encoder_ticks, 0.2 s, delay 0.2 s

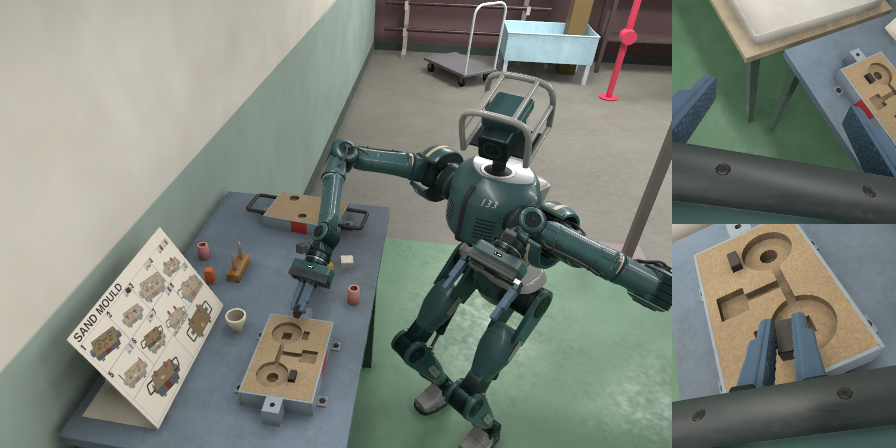R joints 108 28 -123 86 -124 20 61, 667 -66 115, 72 43 -54, 51 -86 -1, 15. L joints 135 73 -100 125 -107 81 59, 470 316 325, 81 10 -57, 12 -99 0, 110. Torso joints 335. Base. Camera 1174 831 1067, -47 -68 -56, -82 57 1
3272,2364,653,3024,640,2274,2747,15,3587,2877,911,3469,832,2965,2716,110,335,0,0,2048

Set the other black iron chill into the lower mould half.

3267,2311,635,2934,1118,2178,2234,7,3587,2875,912,3467,834,2966,2715,110,334,0,0,2048
